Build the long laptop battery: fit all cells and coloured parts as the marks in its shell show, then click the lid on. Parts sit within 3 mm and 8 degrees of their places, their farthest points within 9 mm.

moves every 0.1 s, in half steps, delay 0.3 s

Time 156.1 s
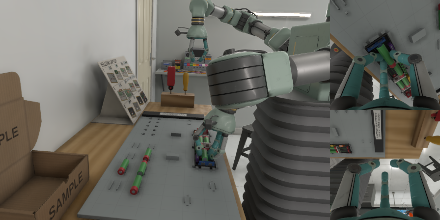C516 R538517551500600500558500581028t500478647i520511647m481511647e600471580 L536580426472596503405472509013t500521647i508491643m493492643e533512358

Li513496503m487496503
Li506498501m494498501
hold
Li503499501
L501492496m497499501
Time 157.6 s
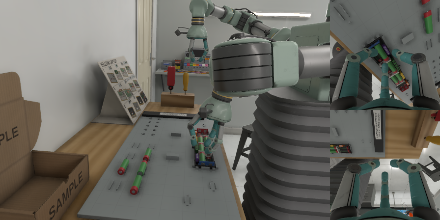C516 R538517551500600500558500581028t500478647i520511647m481511647e600471580 L529571424476597503403476509037t500527647i523486647m477486647e535505352

L374504455498502479500
L385508460497502481500
L402510467498500486500
L431510476498500489500
L458508483
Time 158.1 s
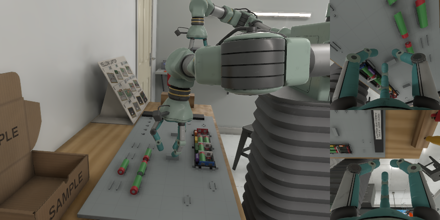C516 R538517551500600500558500581028t500478647i520511647m481511647e600471580 L502571414493600501401493510037t500527647i523486647m477486647e536503351

L481504491
hold
hold
hold
hold
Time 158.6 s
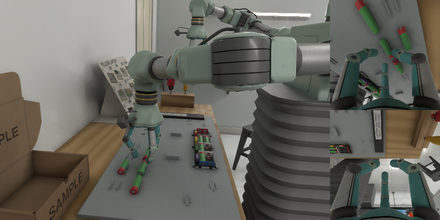C516 R538517551500600500558500581028t500478647i520511647m481511647e601471580 L489574410500600500401500510037t500527647i523486647m477486647e534503356

hold
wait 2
L502510498
L502524498502500498500
L502538498
L502540498
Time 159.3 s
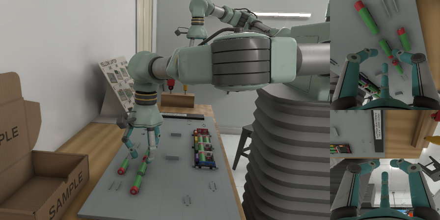C516 R538517551500600500558500581028t500478647i520511647m481511647e601471580 L489574410499600500401499510037t500527647i523486647m477486647e534504356

L502534498
L503524496
L502512498
hold
hold
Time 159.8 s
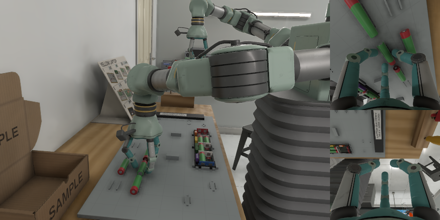C516 R538517551500600500558500581028t500478647i520511647m481511647e601471580 L489582410500600500401500510037t500527647i523486647m477486647e534509356

hold
Lt500495500i495503500m504503500
L500498498
Lt500495500m505503500
Lt500495500i494503500m505503500
Lt500498499i497502499m503501499
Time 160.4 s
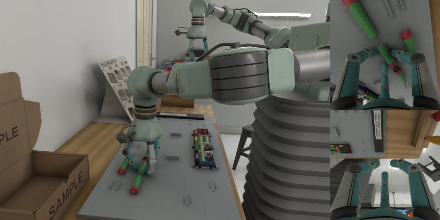C516 R538517551500600500558500581028t500478647i520511647m481511647e601471580 L489583410500600500401500510031t500523647i521488647m479488647e534509357

Lt500494497i491505496m507504496
Lt500490495i487508493m512508493
Lt500488495i488509493m512509493
Lt500487495i492509495m509509495
Li495509496m505509496
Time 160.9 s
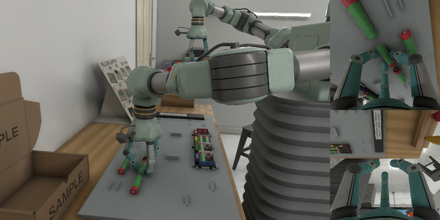C516 R538517551500600500558500581028t500478647i520511647m481511647e601471580 L489583410500600500401500510020t500520646i513490645m487490645e534509357

Li496510497m503510497
Lt500488495i497510497
L500496498
L500494498i498511497m502511497
L500484498
